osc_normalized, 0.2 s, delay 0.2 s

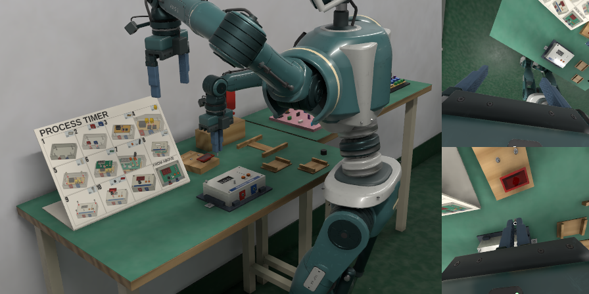R 449 -75 96, 1 0 -100, -28 -96 0, 7. L 321 345 438, 0 0 -100, 0 -100 0, 110. Base. Camera -424 1418 818, 46 -80 -38, -87 -48 -4

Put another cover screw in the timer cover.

[-0.180, 0.036, -0.035, 0.000, 0.000, 0.000, 1.00, 0.000, 0.000, 0.000, 0.000, 0.000, 0.000, -1.00, 0.000, 0.000, 0.000]
